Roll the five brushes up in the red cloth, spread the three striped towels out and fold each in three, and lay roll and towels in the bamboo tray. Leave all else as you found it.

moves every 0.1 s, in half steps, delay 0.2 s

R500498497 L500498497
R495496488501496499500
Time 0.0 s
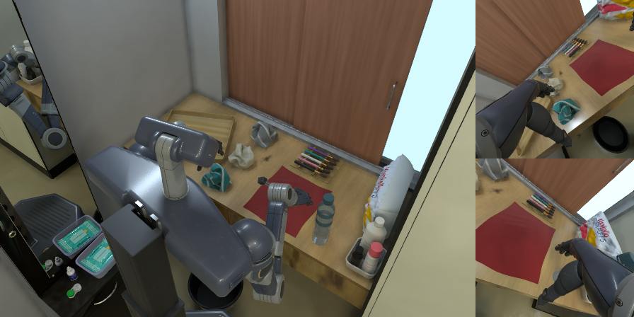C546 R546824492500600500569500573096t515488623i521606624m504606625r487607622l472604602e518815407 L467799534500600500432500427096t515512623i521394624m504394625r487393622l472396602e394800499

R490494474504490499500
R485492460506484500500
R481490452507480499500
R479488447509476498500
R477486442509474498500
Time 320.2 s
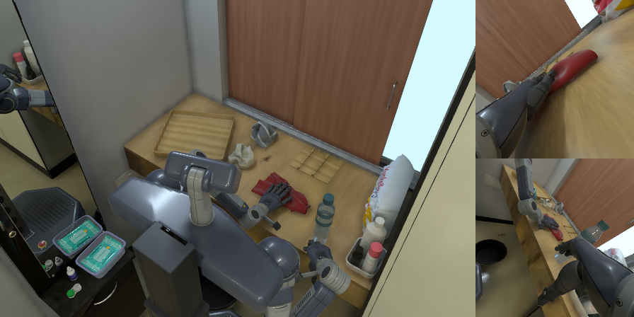C546 R556828436497598521489479597096t515488623i521605625m504606625r487607622l472604602e523837365 L536871531527588538450547427032t556397576i527355595m505346602r482355597l460377585e452797527

L491478490t500499499e494490505
L483478478t502500499e493492504
L476486468e493500501
L471496462t501500500e492508500
L468500459e493510498
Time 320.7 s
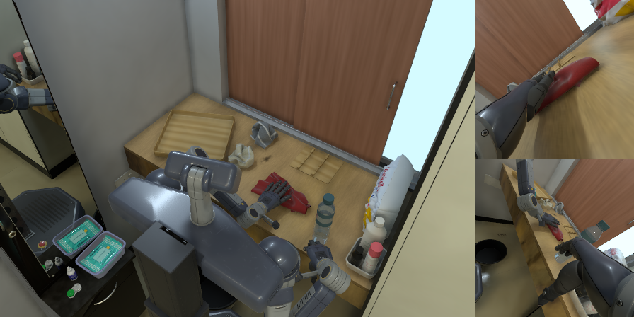C546 R556828436497598521489479597096t515488623i521605625m504606625r487607622l472604602e522837365 L533866527527588539449547428031t555396575i527355595m505346602r482355597l460377585e451794528

L469502460e494512497
L476510468t498499500e497516494
L481518476t496499500e500518492
L491518487e502514493
L497514497t500500499e502508496
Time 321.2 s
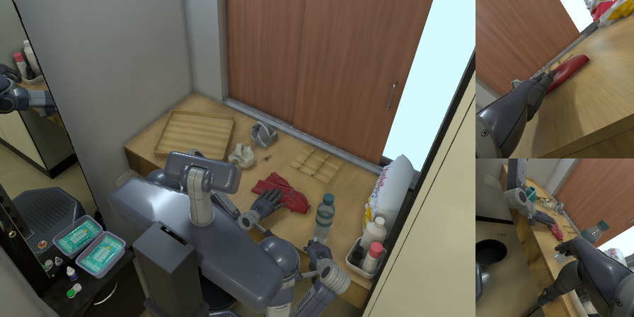C546 R556828436497598521489479597096t515488623i521605625m504606625r487607622l472604602e523837365 L526868518527588539450547428030t555396575i527355595m505346602r482355597l460377585e450798526

L497510500t503501500e501504499
L499510499
L500510500
L500508500
L501504504
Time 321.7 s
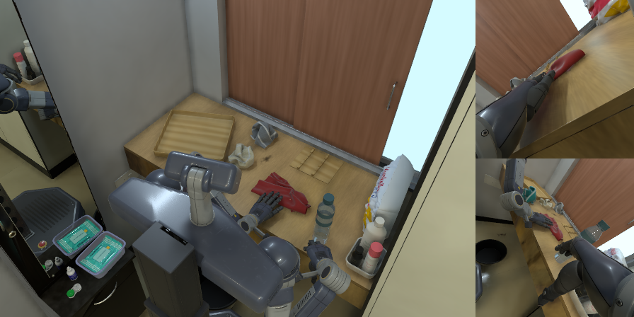C546 R556828436497598521489479597096t515488623i521605625m504606625r487607622l472604602e523837365 L526872517527588539449547428031t556396575i527355595m505346602r482355597l460377585e450800525

L505500509
L507498510
L507498510m499501501
L505500509
L505500509
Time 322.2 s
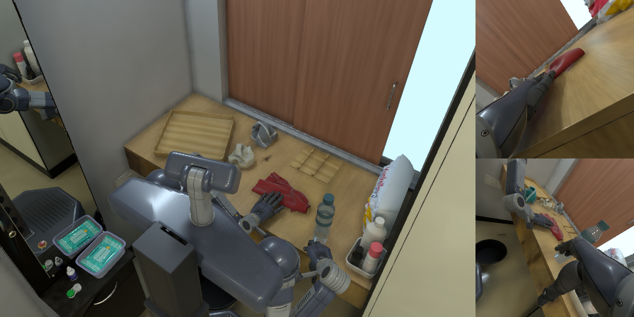C546 R556828436497598521489479597096t515488623i521605625m504606625r487607622l472604602e523837365 L528872520527588539449547428031t556396575i527355595m505346602r482355597l460377585e450800525

L505500509
L507500507
L507500507m501501501
L507498510e507492502
L507498510
